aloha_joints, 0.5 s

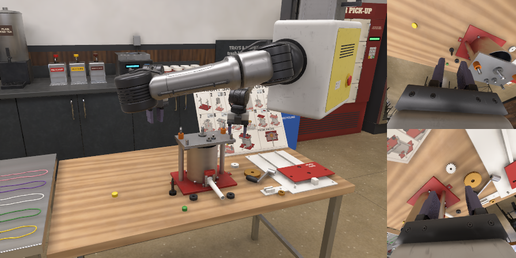R joints 80 32 -116 126 64 -71 -20, 339 -105 171, 0 0 -100, -87 -50 0, 55. L joints 74 50 -80 107 80 -90 -144, 501 250 290, -1 0 -100, -34 -94 0, 29. Torso joints 438. Base. Camera -325 1006 631, 60 -73 -33, -77 -64 1
[1.285, 0.877, -1.399, 1.870, 1.388, -1.579, -2.513, 0.31, 1.394, 0.557, -2.020, 2.192, 1.112, -1.234, -0.344, 0.59, 0.438, 0.000, 0.000, 0.000]

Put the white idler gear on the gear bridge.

[1.287, 0.877, -1.398, 1.869, 1.390, -1.581, -2.513, 0.30, 1.221, 0.502, -2.107, 1.952, 0.954, -1.087, -0.399, 0.59, 0.436, 0.000, 0.000, 0.000]
